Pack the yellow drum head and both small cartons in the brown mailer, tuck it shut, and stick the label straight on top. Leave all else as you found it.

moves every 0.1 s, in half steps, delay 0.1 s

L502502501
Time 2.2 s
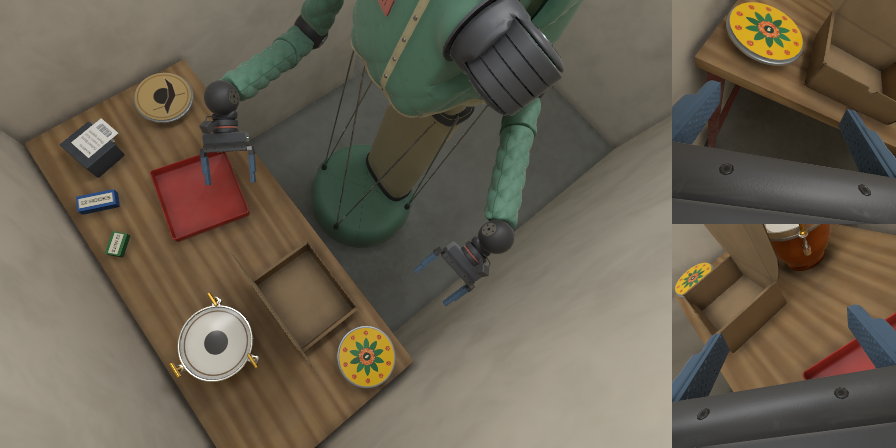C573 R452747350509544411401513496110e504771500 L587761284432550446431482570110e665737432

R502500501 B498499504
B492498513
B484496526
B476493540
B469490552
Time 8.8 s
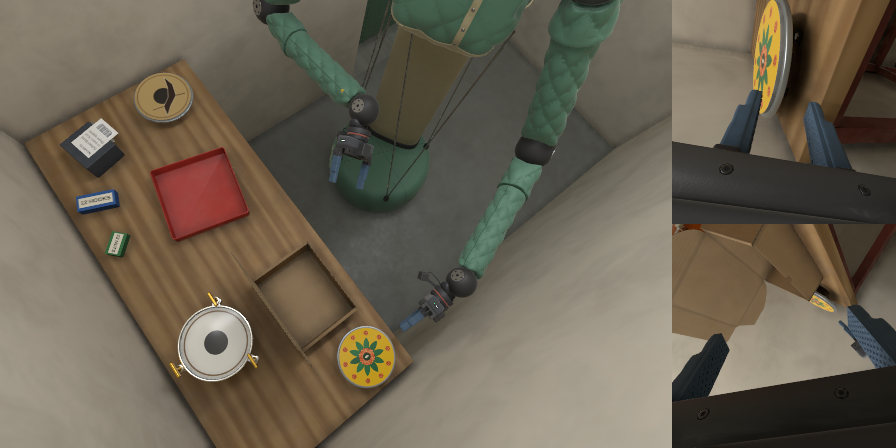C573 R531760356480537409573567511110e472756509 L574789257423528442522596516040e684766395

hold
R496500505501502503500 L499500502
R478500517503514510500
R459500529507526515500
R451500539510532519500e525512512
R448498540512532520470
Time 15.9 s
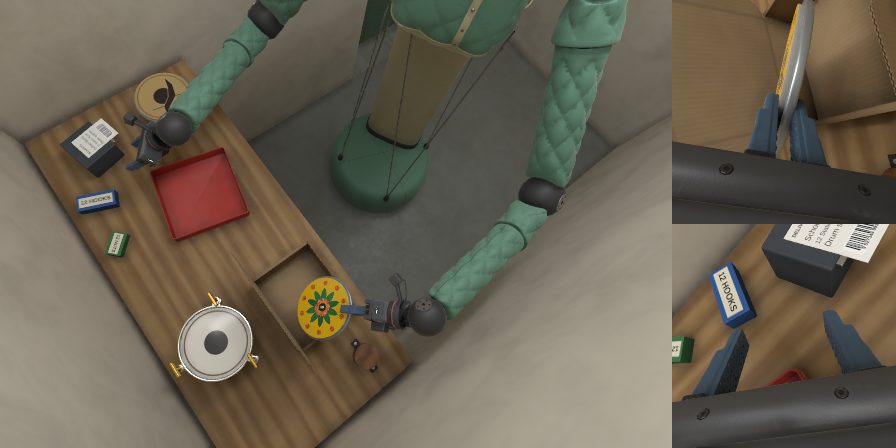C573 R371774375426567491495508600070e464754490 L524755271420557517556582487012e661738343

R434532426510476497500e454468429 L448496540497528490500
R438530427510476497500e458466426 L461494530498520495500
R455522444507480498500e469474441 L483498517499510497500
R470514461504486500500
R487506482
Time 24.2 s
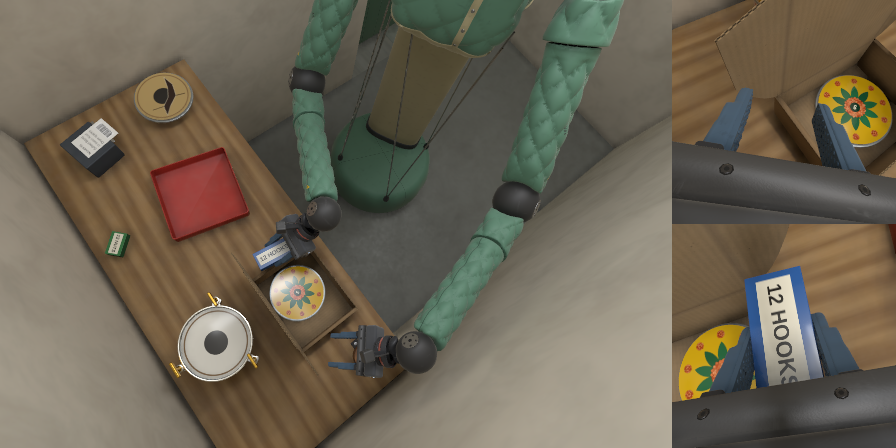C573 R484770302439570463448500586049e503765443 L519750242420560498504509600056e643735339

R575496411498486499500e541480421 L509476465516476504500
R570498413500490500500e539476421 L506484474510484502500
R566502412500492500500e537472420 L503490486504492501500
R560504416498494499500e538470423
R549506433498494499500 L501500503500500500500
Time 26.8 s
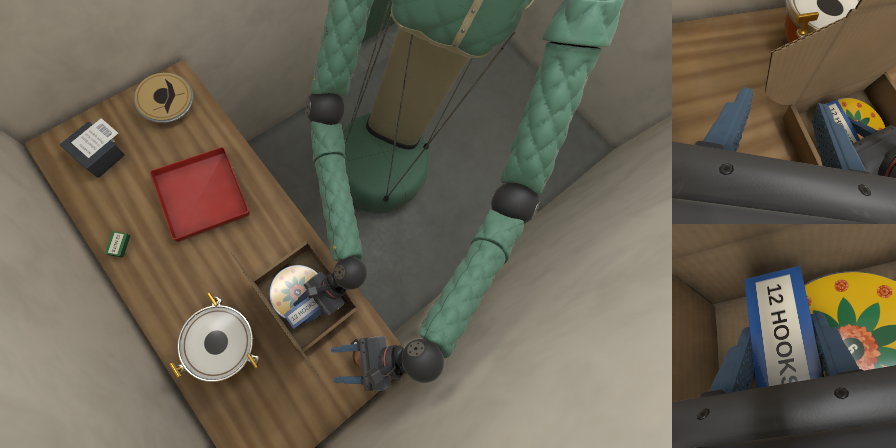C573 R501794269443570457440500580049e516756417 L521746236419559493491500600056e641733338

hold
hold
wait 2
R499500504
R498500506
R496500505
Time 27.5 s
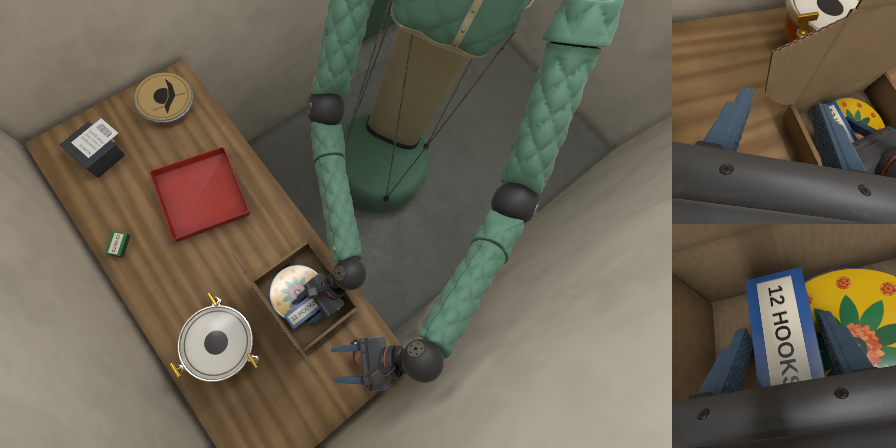C573 R501795269443570457440500580062e516756417 L521746236419559493491500600056e641733338

hold
hold
hold
R504484506
R507464509e506502500
R510446512
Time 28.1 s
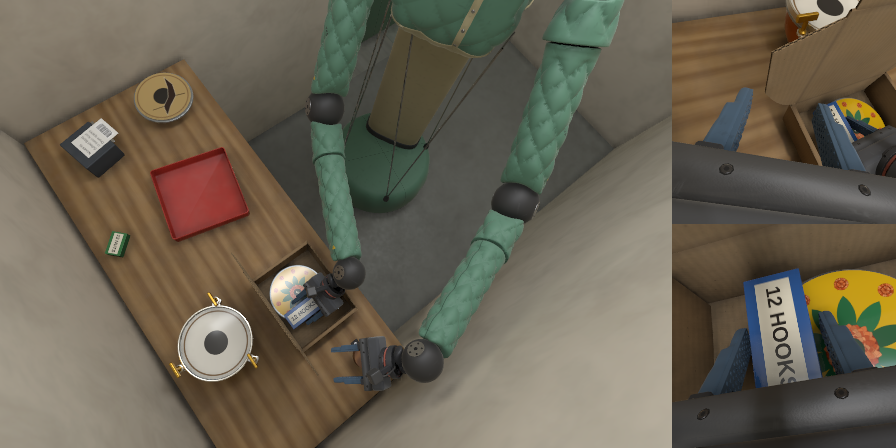C573 R501792269443570457440500580062e516756418 L521746236419559493491500600056e641733338

R506438517
R486440535501502503500
R464448555501504503500
R443460570503504503500
R431464581503502503500
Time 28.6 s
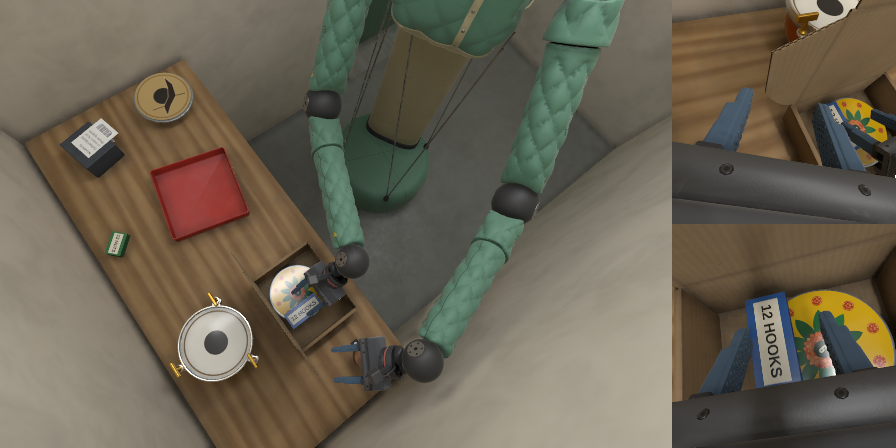C573 R498778278441569458441499581062e510759426 L521746236419559493491500600056e641733338

R425472583505502504500e451516561
R424478582505502504528e453514561
R422484580505502504500e452508559
R417490582505504504500e449506562
R417498577505506504500e453502557
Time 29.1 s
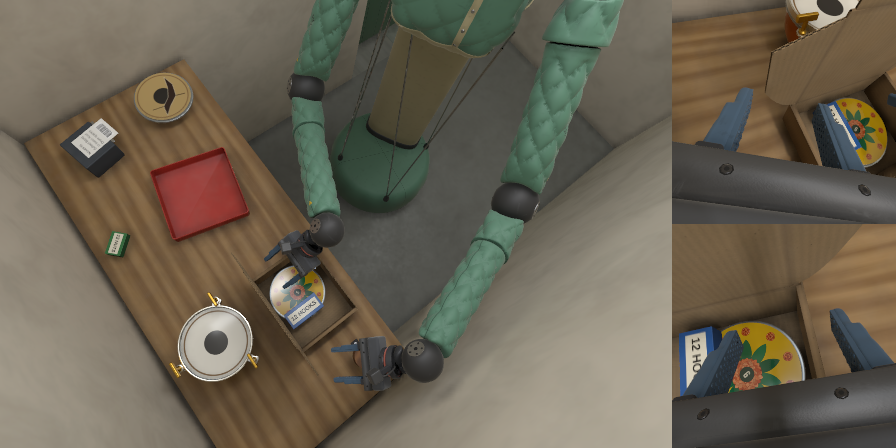C573 R478772299439569462442494581090e497763443 L521746236419559493491500600056e641733338

R413504576505508504500e456500554
R408508567505512504500e461498547
R405516562503516503500e469498537
R403520553502522501500
R400522543500526500500
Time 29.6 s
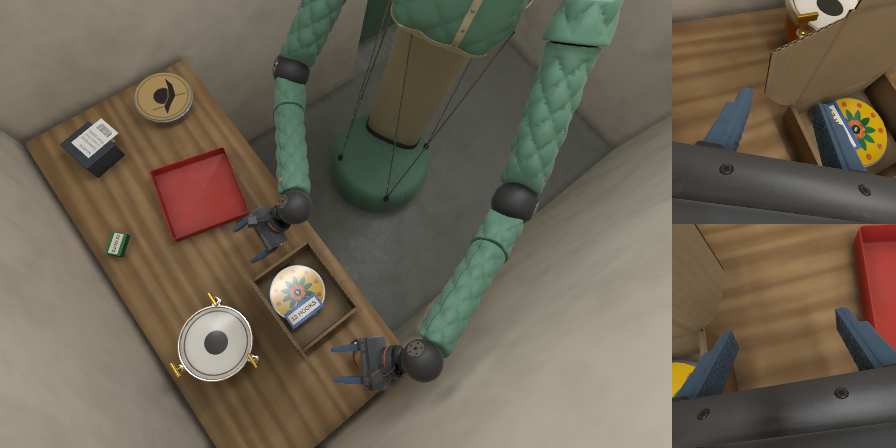C573 R454774316433568471451489587090e487763456 L520746236419559493491500600056e641733338

R394524532498532499500
R391524522496534499500
R392520512494536498500e494486459
R393514506494536500500e494482448
R393510500494534500500e488476442 L501500503
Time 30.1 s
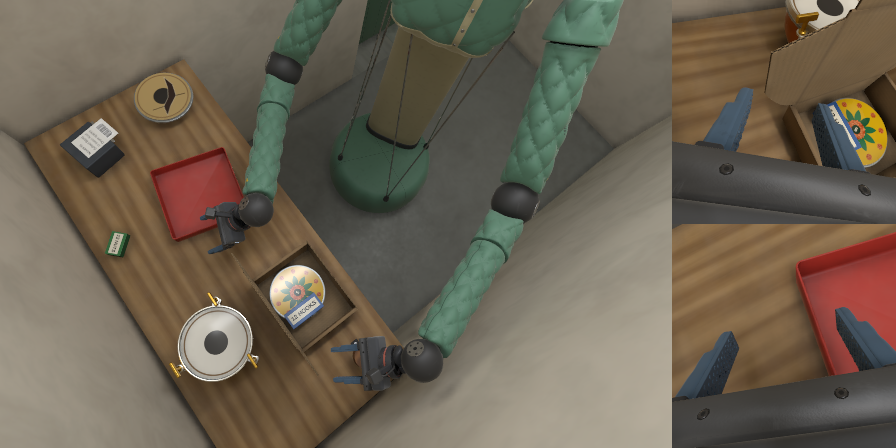C573 R426780322428569490479493597090e484759450 L520746236419559493491500600056e641733338

R393506495494532500500
R391504493494528500500
R392502491494526500500
R390500492494522500500
R392500491496520500500
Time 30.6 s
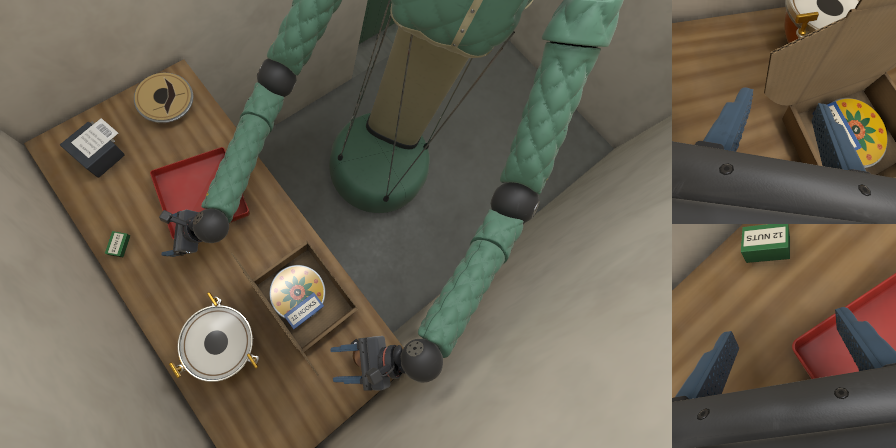C573 R397782321428569505505498600090e476750436 L520746236420559493491500600056e641733338

R393500493497516501500
R400500492497512501500
R423502494498506499500
R450502496498504499500
R477502500
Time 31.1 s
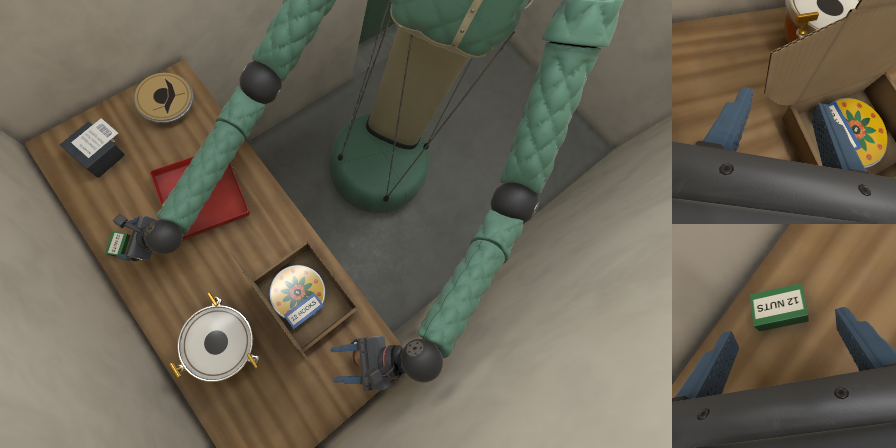C573 R372782319429570512517500599090e468738424 L520746236420559493491500600056e642733338

R494498500
hold
hold
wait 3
R504498500
hold
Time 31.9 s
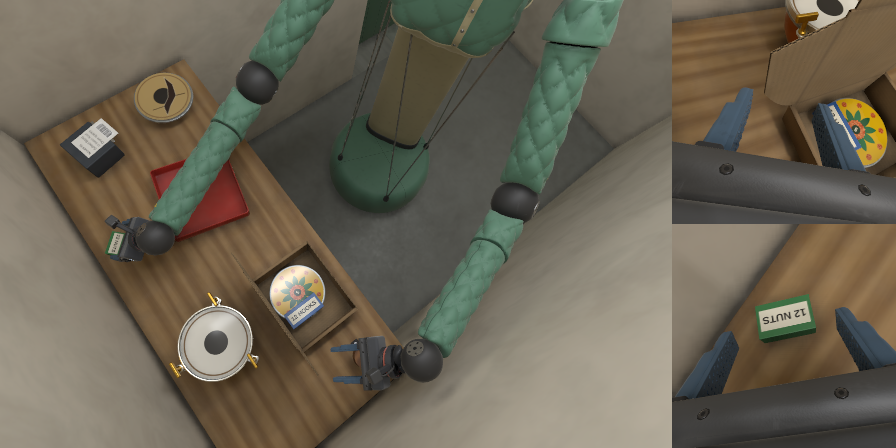C573 R370782318429570512517500598090e468737424 L520746236420559493491500600056e641733338

hold
hold
R493512502
R484526502
R475542503
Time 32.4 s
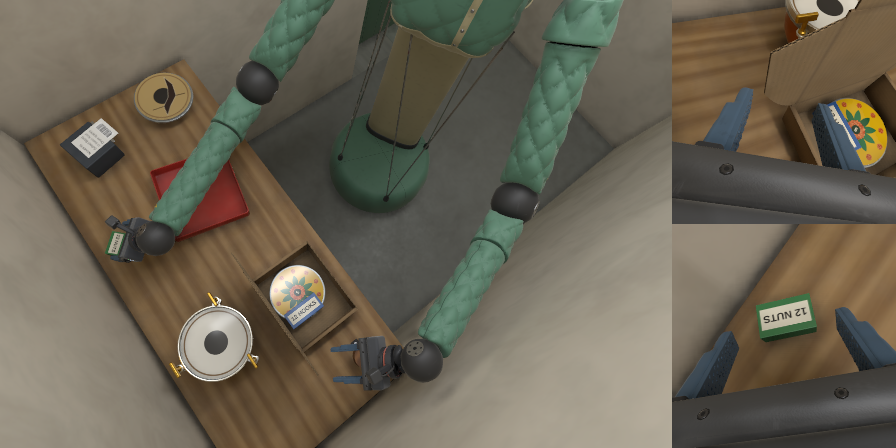C573 R369784318429570512517500598090e467736422 L520746236419559493491500600056e641733338

R468552505
R470548506500498500500
R476540508
R481530505
R483522504
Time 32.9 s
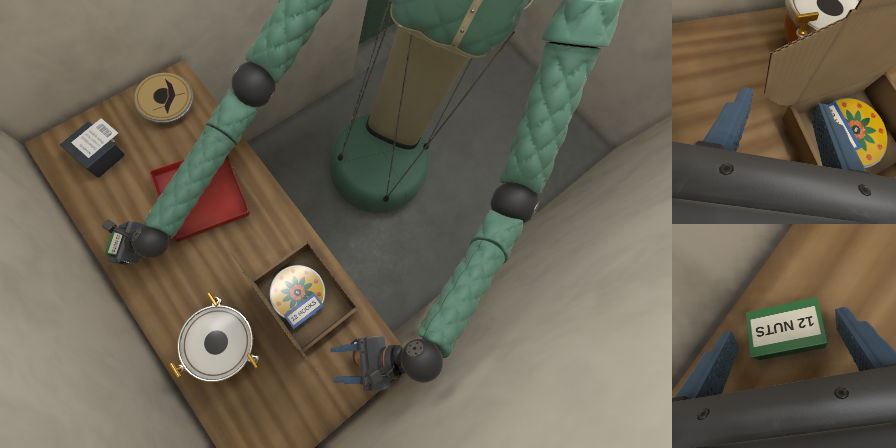C573 R362796319429570512517500599090e465731418 L520746236420559493491500600056e642733338

R492512503
hold
hold
R501498503500500500477
hold
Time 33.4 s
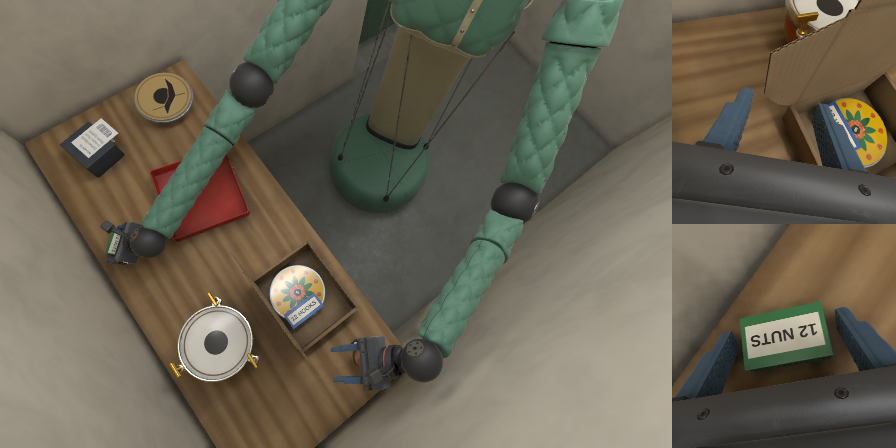C573 R360799319429570512517500599085e465730417 L520746236419559493491500600056e642733338

hold
hold
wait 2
R504482501499500502495
R508468501
R528460500500492500500
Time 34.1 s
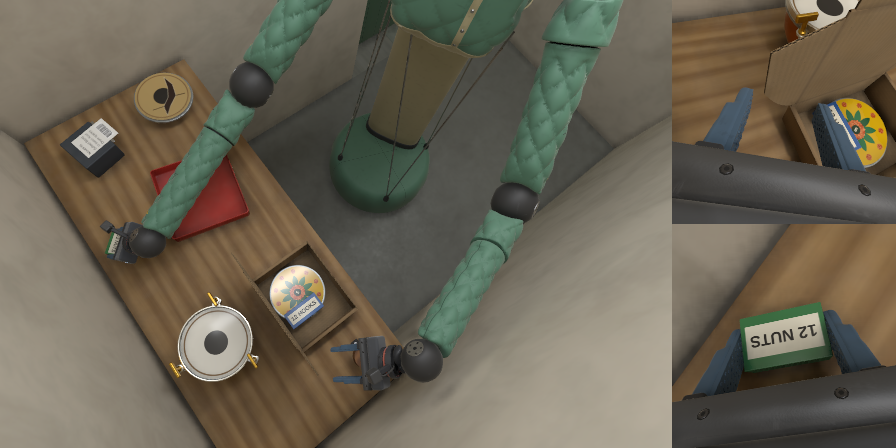C573 R360797319429569512517500599069e465731418 L520746236420559493491500600056e642733338

R552462498502484501500e519544539
R581464497502480501500
R600466496501478503505
R612468498501474503500
R611472500502474501500
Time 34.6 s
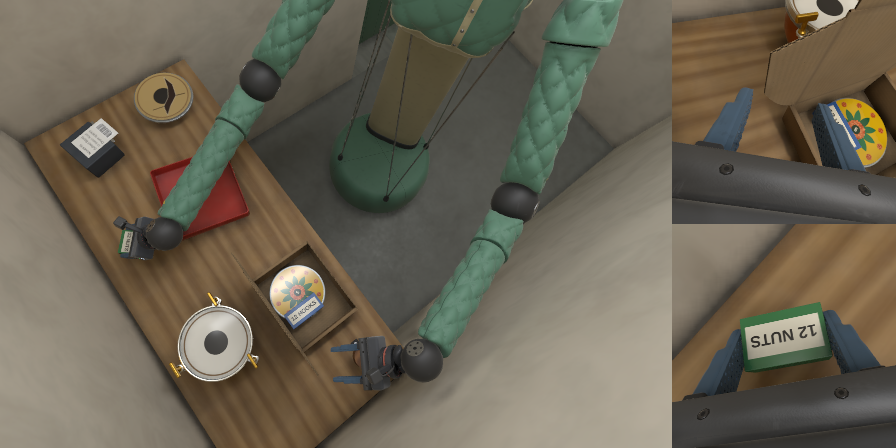C573 R378787318427569501501499600069e471746435 L520746236419559493491500600056e641733338

R611474502502474501500
R613476502501474503500
R613478502501472503500e529534547
R614478503502472501500
R614480503502474501500
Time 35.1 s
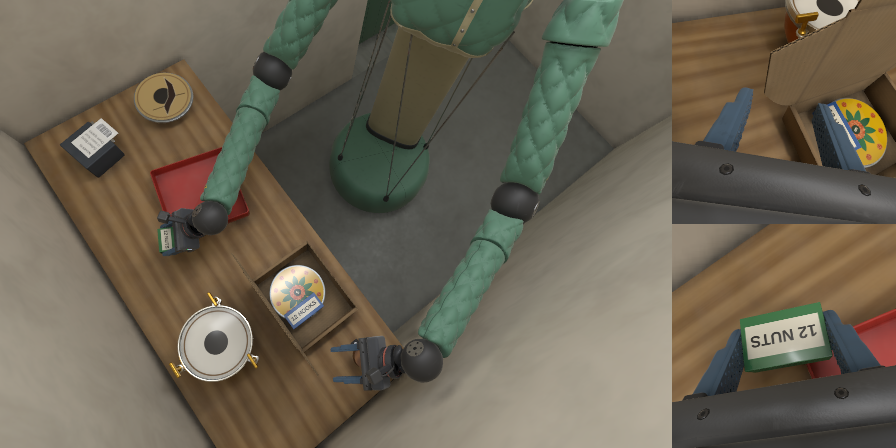C573 R408780318428568484476498597069e478756450 L520746236419559493491500600056e641733338

R614482505501474503500
R614484503500474500500
R614486499500476500500e527520525
R615486490500478500500e532518510
R615488486500482500500e532516500
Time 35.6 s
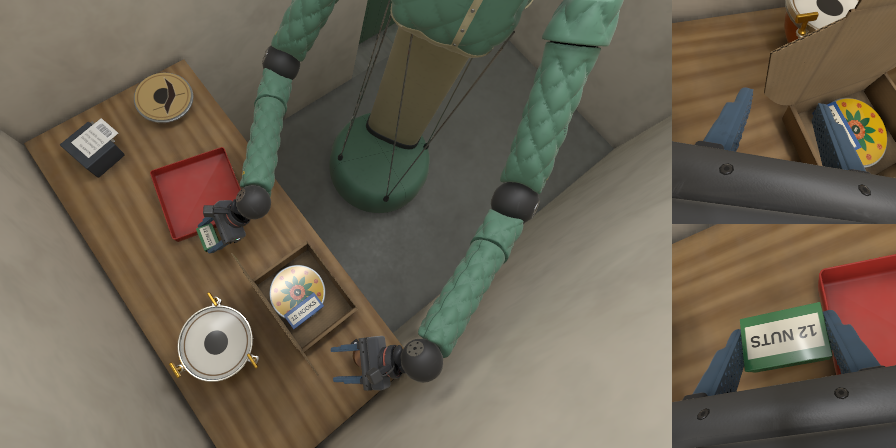C573 R438776318433568469455497589069e485762460 L520746236419559493491500600056e641733338

R613486475499484497500e534512483
R612488464500486496500e540510468
R606488453499490497500e544506453
R603488443499492497500e546502441
R597490437499494497500e547498432
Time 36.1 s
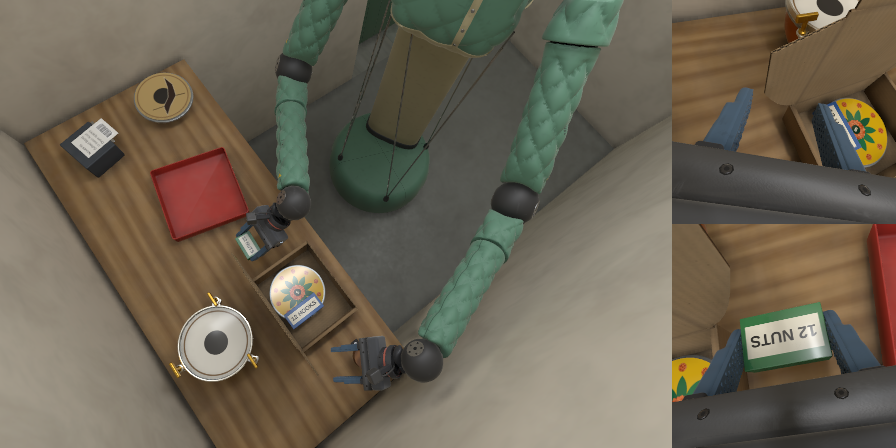C573 R466772309439569460444498583069e495765452 L520746236419559493491500600056e641733338

R594492433499494497500e549494429
R590496432499494497500e548492431
R584500436e547490434
R566502450498496499500e537490448
R544502470
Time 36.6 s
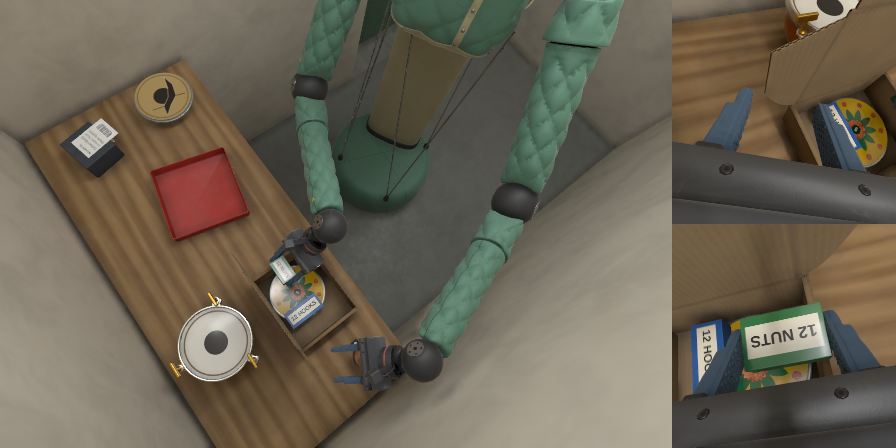C573 R489771292442569458441500581069e507763436 L520746236419559493491500600056e641733338

R523500485
hold
hold
hold
hold
hold
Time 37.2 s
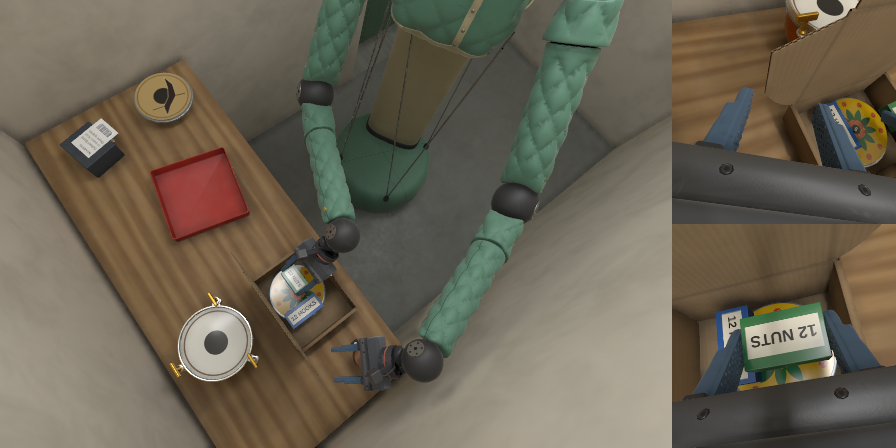C573 R494772288442569457440500580069e508762434 L521746236419559493491500600056e641733338

R499500504
hold
R499500504
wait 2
R492516499
R483536494
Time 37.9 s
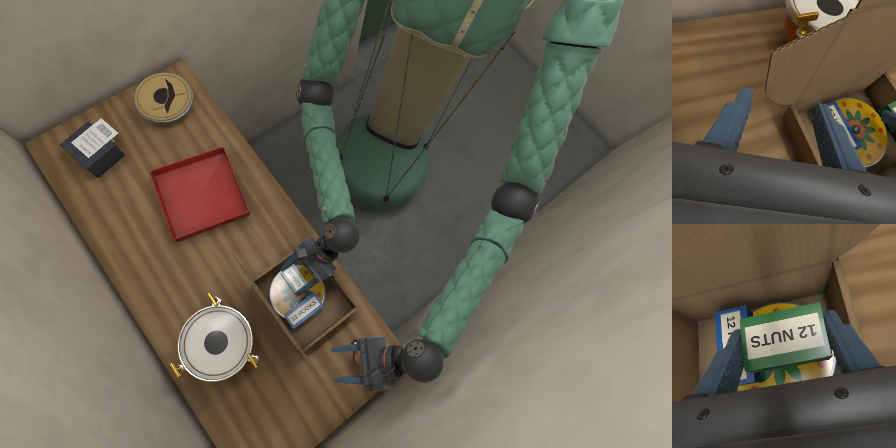C573 R493773289442569457440500580069e508762434 L521746236419559493491500600056e641733338

R476564489
R477582487
R484578492
R491556496
R496542500
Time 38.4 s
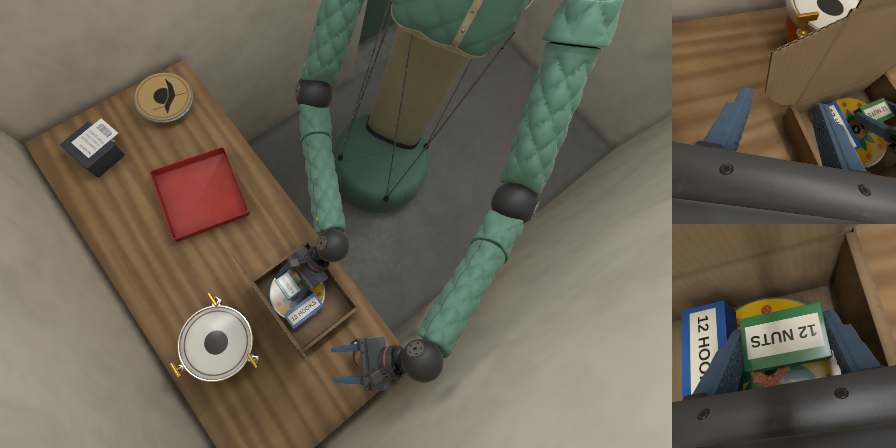C573 R488790286442569457440500580069e507762435 L520746236419559493491500600056e641733338

R497532501500500500513
R497518501e508500495
R500506500
hold
hold
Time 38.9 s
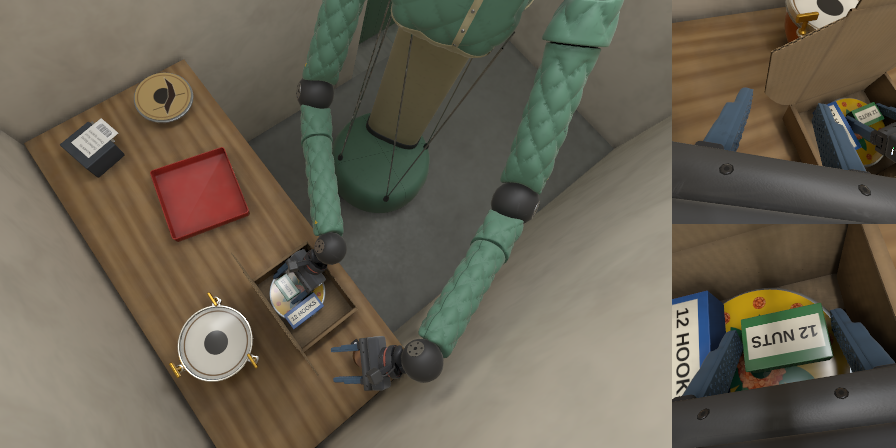C573 R488795285442569457440500580082e508763435 L520746236419559493491500600056e641733338

hold
R502484505
R505466508
R511444511
R514428514500496500500
R508414518500490500500
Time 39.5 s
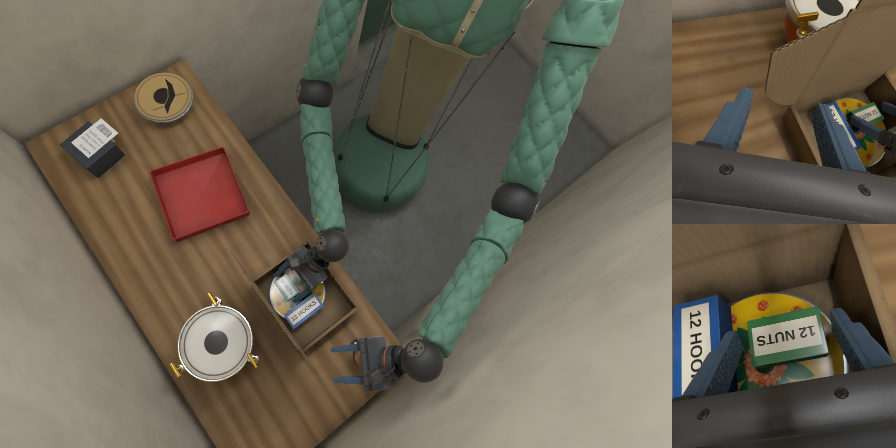C573 R490786287442569456440500580082e507763436 L520746236419559493491500600056e641733338

R493410523500482500495e466496517
R473412530498474499500
R460420538498470499500
R449426545501466498495
R447430544503466499495
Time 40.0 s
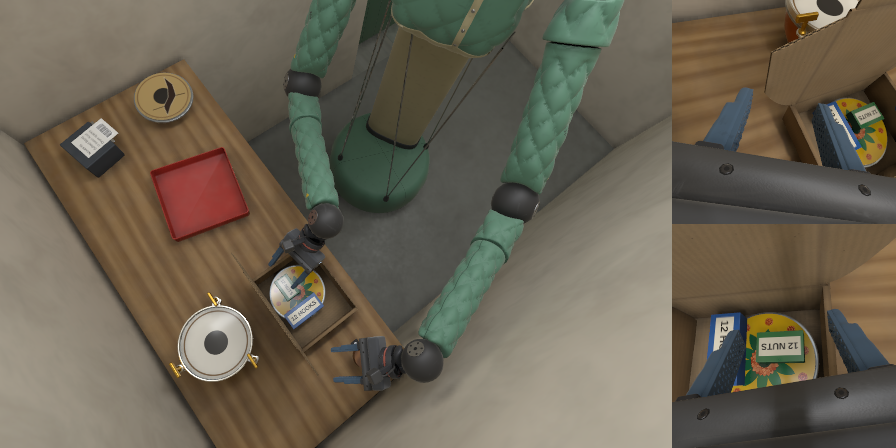C573 R485764294453569445425500566074e491761445 L520746236419559493491500600056e641733338

R442430546503466499495e411474547
R444434547503466499495e414470546
R444440545503470499495e418466541
R443442542503476499495e422464536
R453454533503484499495e444470523
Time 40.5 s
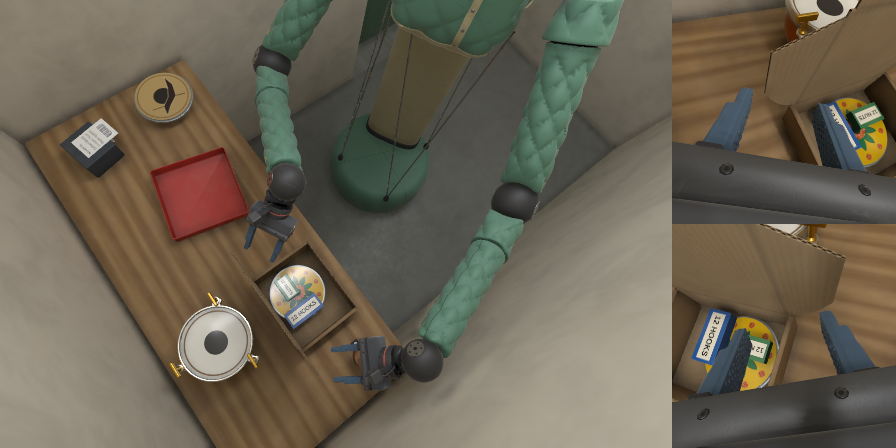C573 R470747305471571436409500541062e469753458 L520746236419559493491500600056e641733338

R471470521503492499494
R486486510
hold
hold
hold
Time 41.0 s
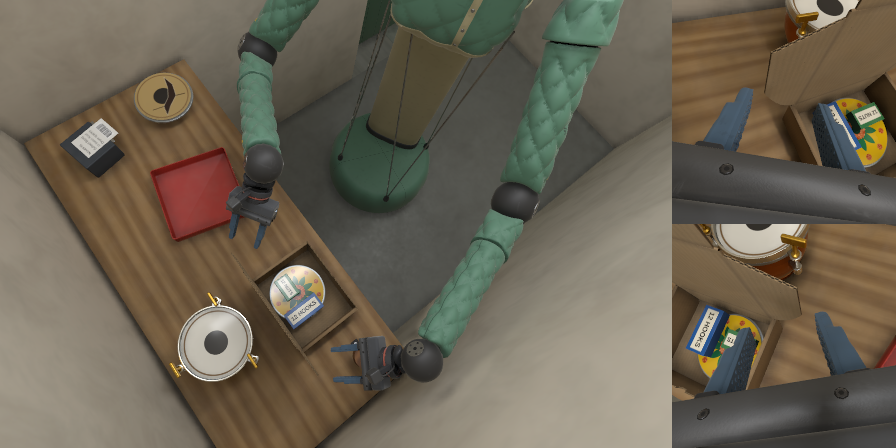C573 R464741309475572435407500536056e464751460 L520746236419559493491500600056e641733338

hold
hold
R504500501
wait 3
R497512490 L487510501
R494526476 L470520499
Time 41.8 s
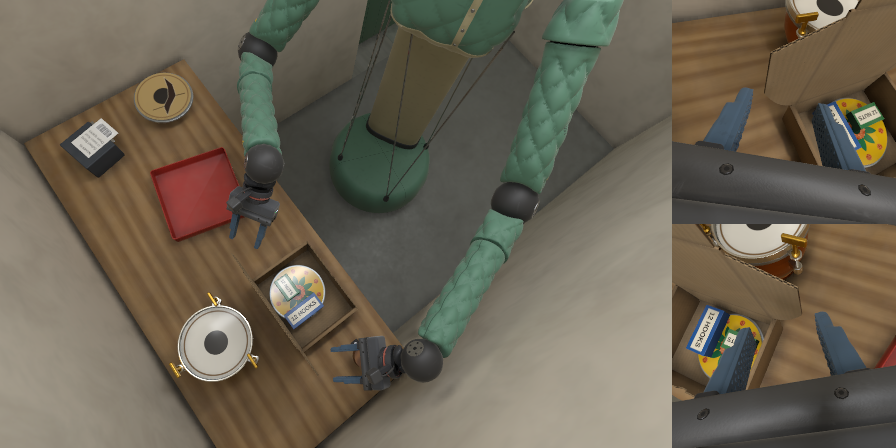C573 R464741309475572435407500536056e465751459 L520746236419559493491500600056e640733338

R488540463 L453532499
R486548458e515504472 L445538498
R486544463e516504474 L451536498
R491534473e512504479 L463528501
R503516486 L484514509
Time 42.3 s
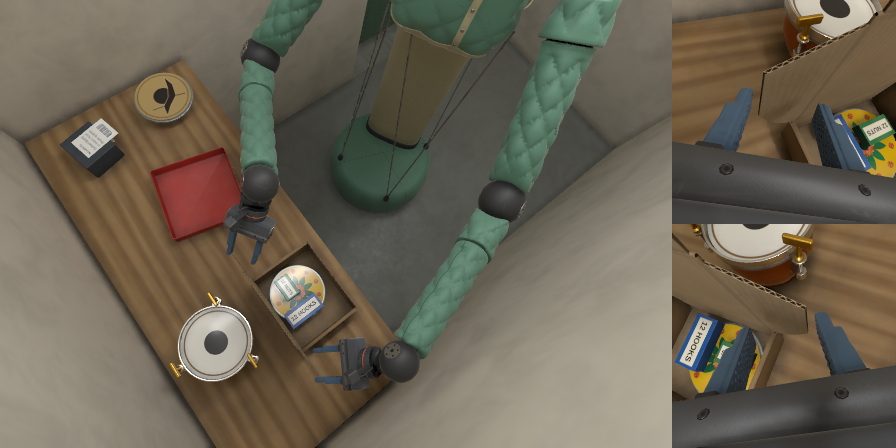C573 R461752299475572436407500536056e467751454 L508755235419559493491500600056e629731338

R519506496 L499504519
R531500510497502501500 L520500525
R537502521495504502497 L532502529500496500496
R540504519496512500500 L527504530500488500500
R535502514498518499500 L519504529500480500489e532530527
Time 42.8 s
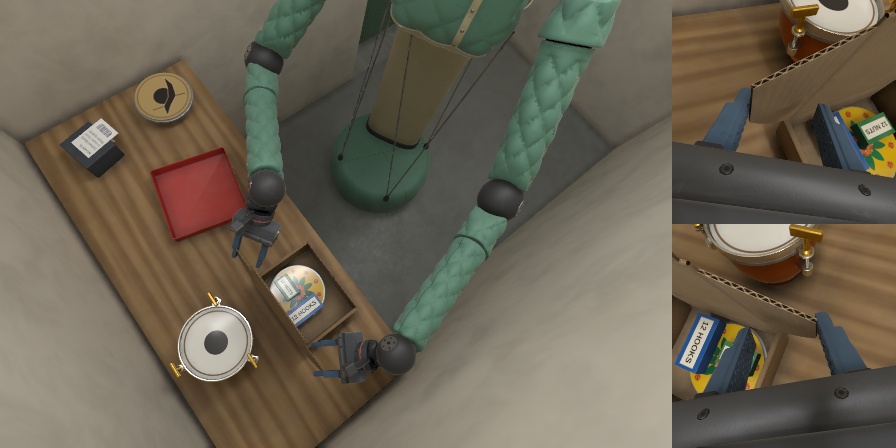C573 R466754301472571435408499539055e471754456 L511756240420559491489501599053e636737343

R532502506501522498490e551520474 L511504528502476501500e525530529
R530502501501524496481 L506502528501474503489
R529504496501524498500 L504502527501474503500
R528504494500526500492 L504502529502474501490
R525506490500526500500 L500502532502480501500
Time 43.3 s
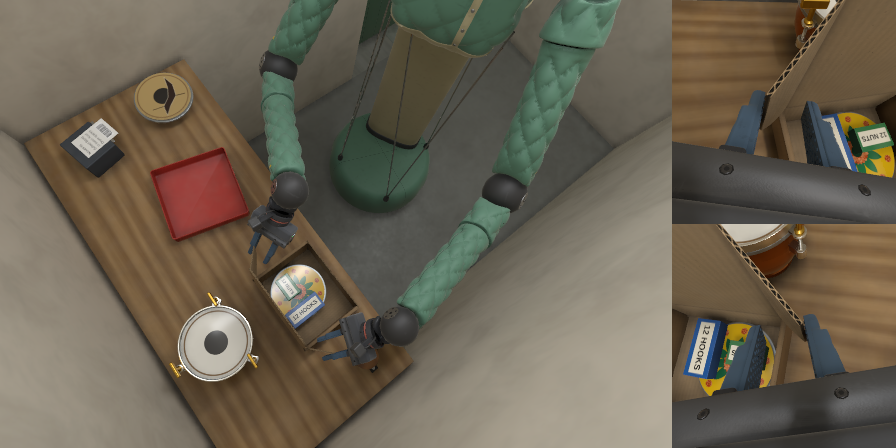C573 R473754302460572443418500558029e483759449 L514757246424559473467500594027e642746352

R520506486500526500493 L497502535500486500500
R512504485498524499500 L494502532500492500500
R508502486498522499496e541502460 L490502531e483518528
R503502486500520500500 L490500526e475518527
R504500489500518500497 L490500522e474514524
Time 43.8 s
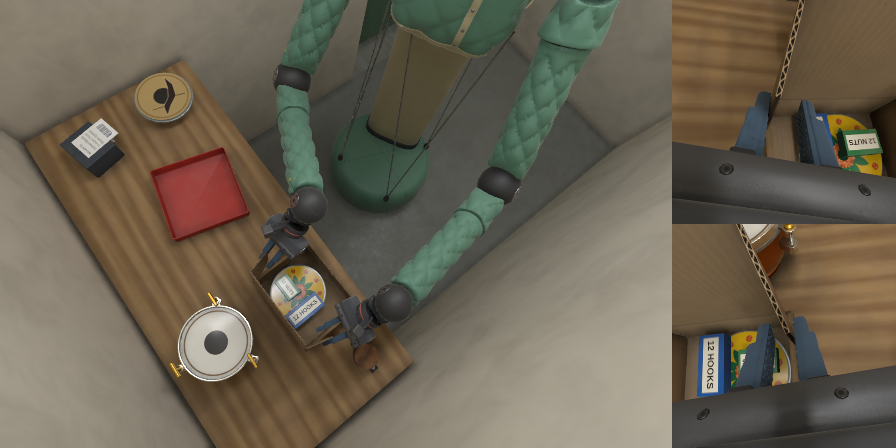C573 R477755298449572453433500574019e493760440 L513757253427559466458500591026e640752360

R504500491500514500500 L491500518500500500497e479508516
R502500494500512500484 L493500512500500500497
L497500507500500500497
L498500506
hold
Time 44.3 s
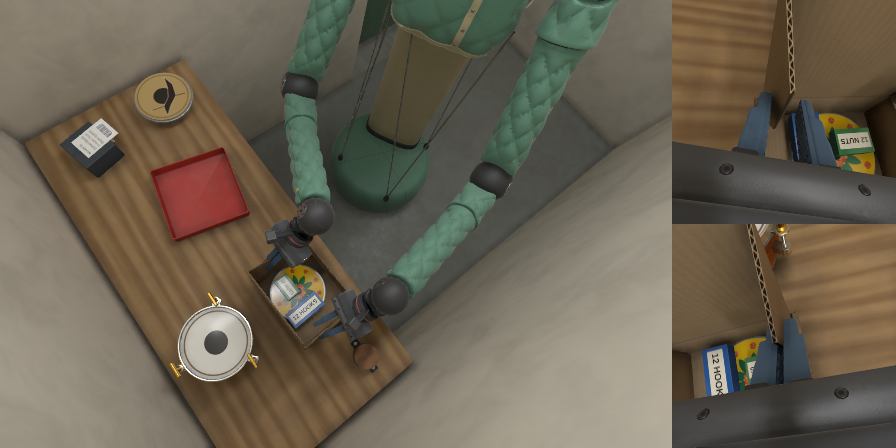C573 R477755296444572459440500580002e496760437 L511757256427559465458500591023e637753362

hold
hold
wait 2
R505502504496500505500 L503504508499496502500e489508513
R510506508492500510500 L508508512499492502500e482518531
R516512515487500517500 L514514518498494506500e481528549
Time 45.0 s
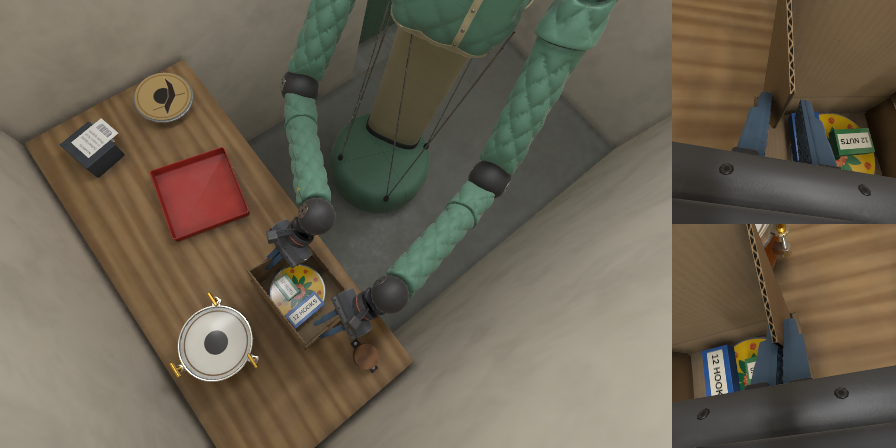C573 R478756297442569457441500580002e496761438 L512758257428558463455500589023e636756366

R519516518483500521500 L518518520496498509500e497528548
R523520519479500526500 L521524523492500514500
R521522517479500528500 L523526519492500516500
R523526517476498529500 L523530519492500516500
R521528517479498528500 L521532519492500516500
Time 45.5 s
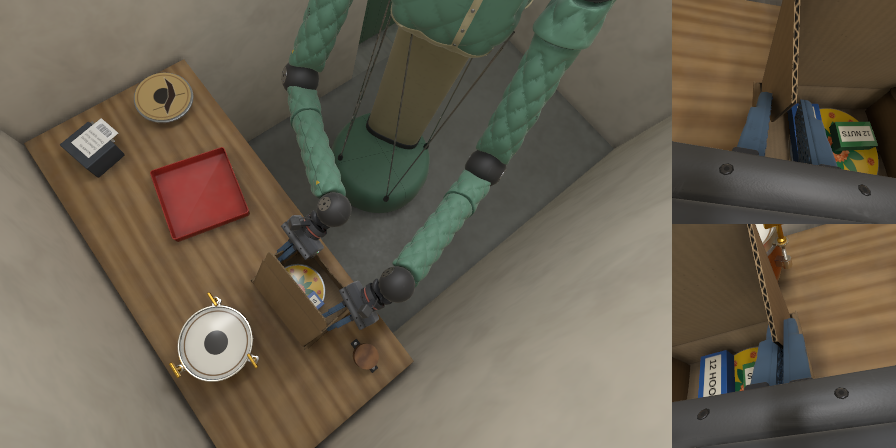C573 R483761301429545446441502580002e496765451 L517764261422547459454500589023e640763378

R520532516479500528500 L519534518492500516500
R518532515479500528500 L517534517492502514500
R517532513480498524500 L514532514492502514500
R514526509484498520500 L513526511493500512500
R510522506488500515500 L520510514497500507500
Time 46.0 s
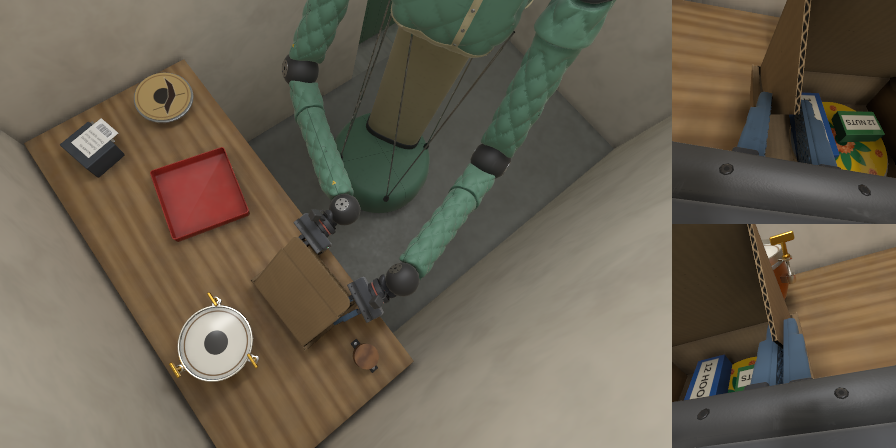C573 R487768304422515440440503580002e496767459 L521772265416534457454500589023e647766385

R507516505492500510500 L535494520e536504512
L556478528e553506518
L570472535e564508524
L563458531494504493500
L545446523489510485540
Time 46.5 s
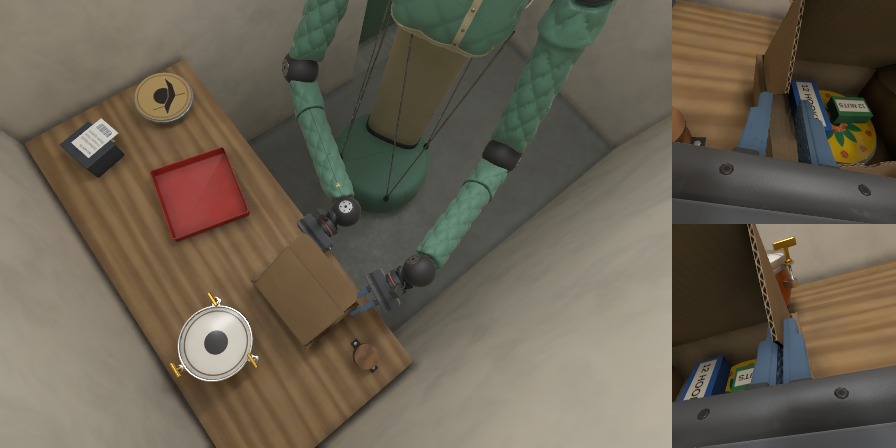C573 R488770305421509439439503579002e496767459 L535766271416534457455502589023e660768391

L532426517485514477540
L523412513482518474536
L513404511478520472500e537462424
L507408509478522472500e533456419
L499416508478522474500e523454419
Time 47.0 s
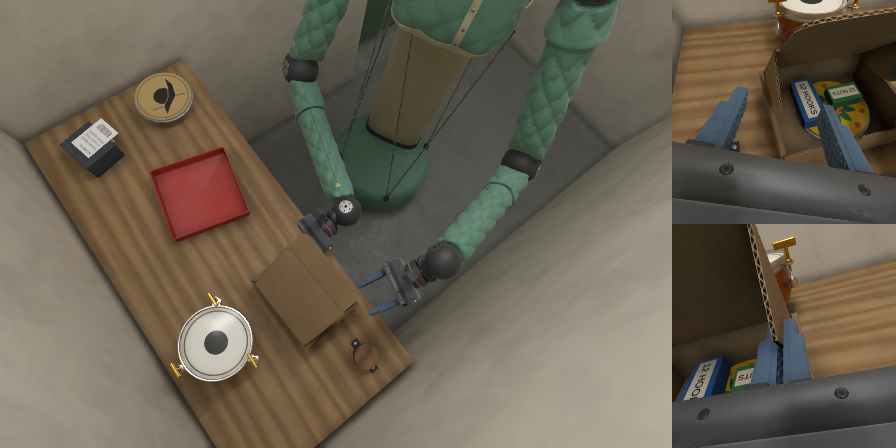C573 R488770305421509439439503579002e496767459 L540744275419546463472526593065e671761377

L492418505478522474500e512452419
L483424506477522476500e503450420
L476432506476522478500
L470444506474522477500
L463452503474522479500
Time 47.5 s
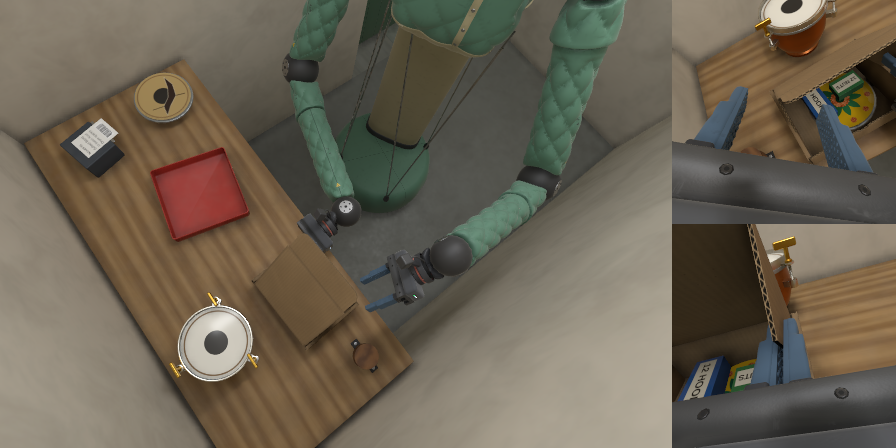C573 R488770305421509439439503579002e496767459 L535726275424556467498549587065e671749357

L456462503474522479500
L449472504473522481500
L445484505472522483500
L443494504472522483500
L443504504470522482500e468468460
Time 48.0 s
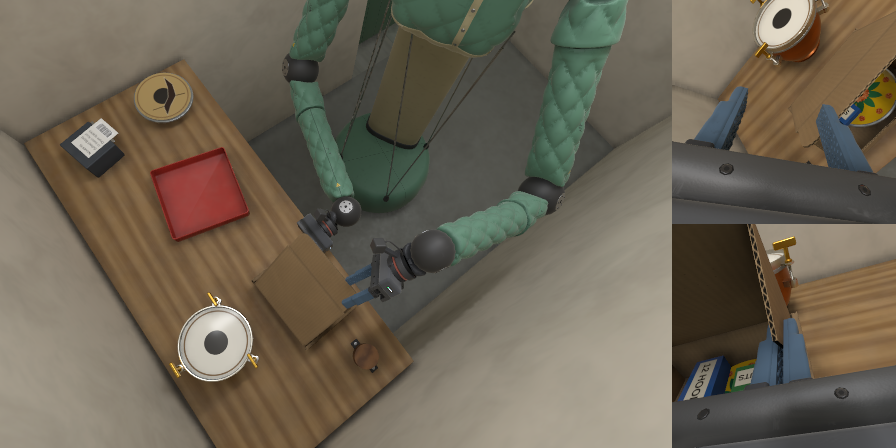C573 R488770305421509439439503579002e496767459 L522720276427560468524567570065e664740345

L442512506472522483500e471470465
L449520504472524483500
L457522505473522486500
L474520505479518488500
L489512506486512492500
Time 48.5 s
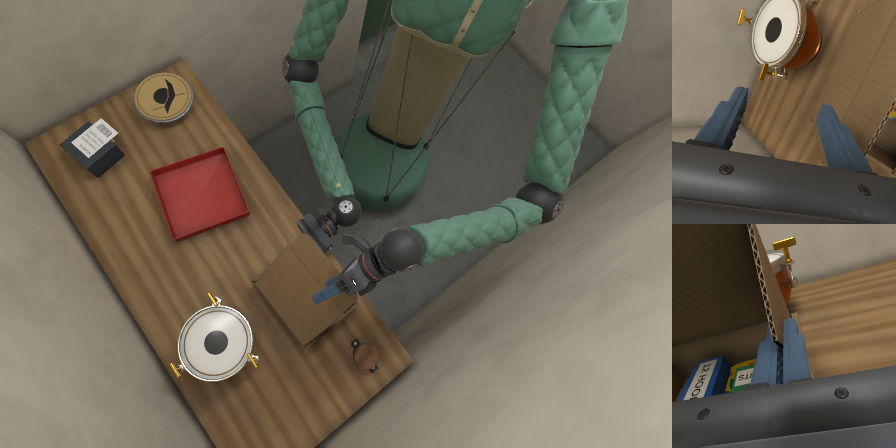C573 R488770305421509439439503579002e496767459 L510724276430563467546576546065e658734338

hold
L501502503498502499500
hold
hold
L511506511
L521514519
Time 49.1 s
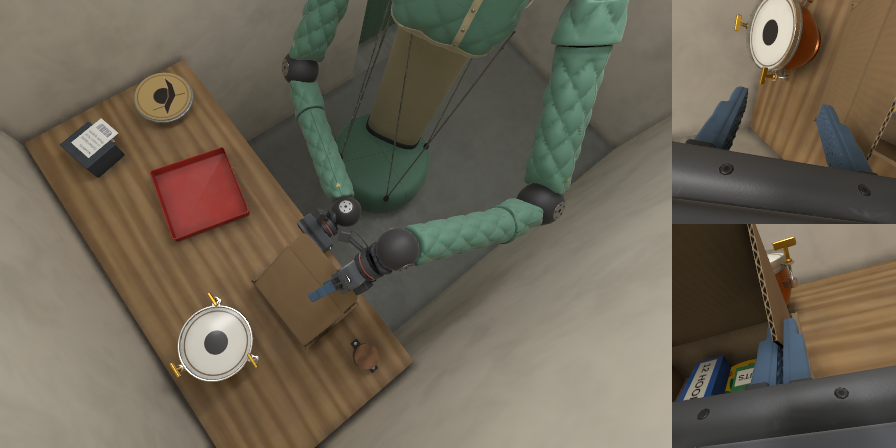C573 R488770305421509439439503579002e496767459 L510725277430563467548577543065e659733338

L527524523
L529530526
L527534523501500498500
L522536521503500497500
L514540514505502493500e513502505
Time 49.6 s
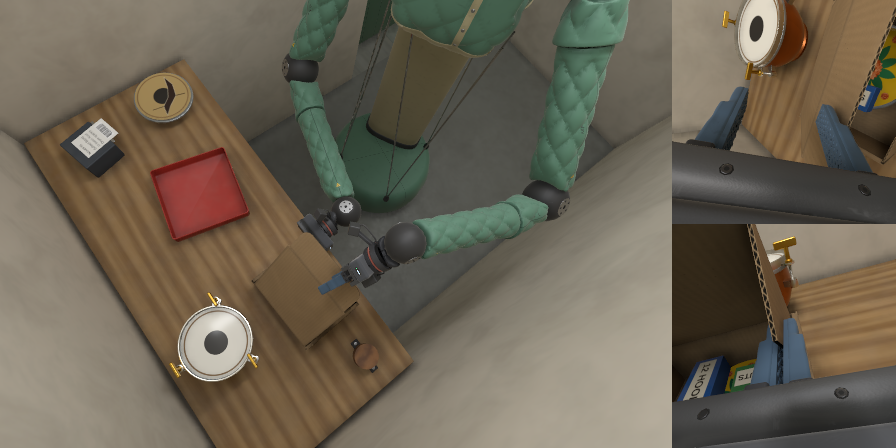C573 R488770305421508439439503579002e496767459 L517732282430563467549576543064e667737343

L509544510505502491500e504498500
L502548505506502490500e494498498
L497552501506502490500e488500498
L493548497506502490500
L490546494506500490500
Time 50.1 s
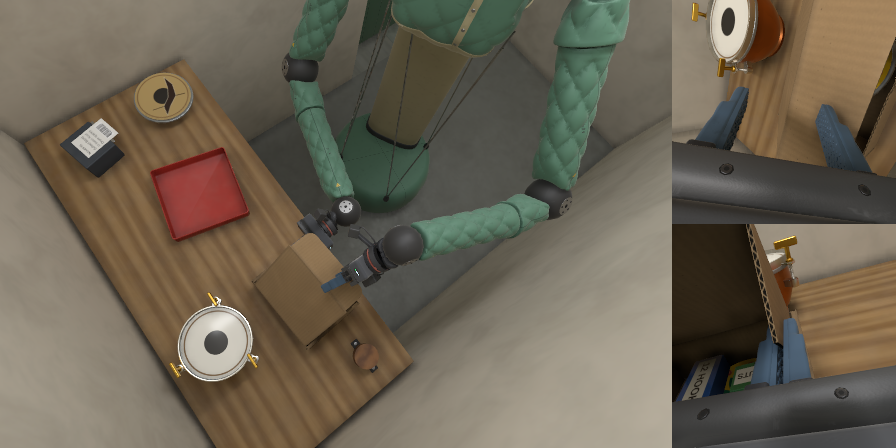C573 R488770305421508439439503579002e496767459 L518742283435570471555570545063e666737343

L488542493505502491500
L488540493505502491500
L486530491505500493500
L483520489505500493500
L483514489
